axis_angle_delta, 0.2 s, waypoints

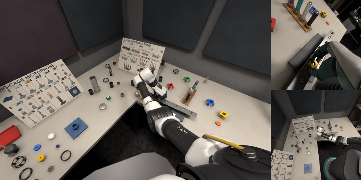R 502 -352 87, 0 0 -100, -60 -80 0, 23, tips 16 26 124, 25 63 126, 6 64 126, -10 43 56, -22 41 51. Base. Head -18 48. Camera 69 -29 736, 63 -20 -75, -31 -95 0

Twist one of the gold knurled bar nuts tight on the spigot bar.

position: 0.0 0.1 0.3; rotation: 0.00 0.00 1.00 14.5; gripper: 3.5; thumb: 0.0 -0.8 0.0; index: 0.0 1.0 -0.1; middle: 0.0 0.9 -0.1; ring: 0.0 -0.2 0.2; little: 0.0 -0.1 0.1
